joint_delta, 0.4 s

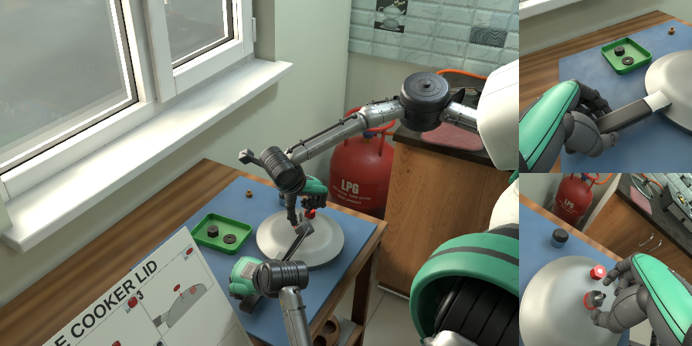R joints 107 5 -109 74 89 -110 155, 515 -44 94, 0 0 -100, 0 -100 0, 25, tips 14 19 124, 15 75 125, 6 44 73, -10 40 63, -22 40 58. L joints 14 40 -17 128 30 -71 53, 478 147 45, 9 -40 -91, -99 -13 -4, 26, tips 15 -25 124, 21 -67 126, 4 -66 125, -13 -65 121, -28 -63 109. Torso joints 229. Base. Camera -1 690 819, 54 -62 -56, -76 -64 -3

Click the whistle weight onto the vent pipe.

R571674493687377656314508t501494500i500505500m500500500r500500503l501500502 L501498498499496500502485t503469489i500518494m500506498r500503499l500503499 B500500500
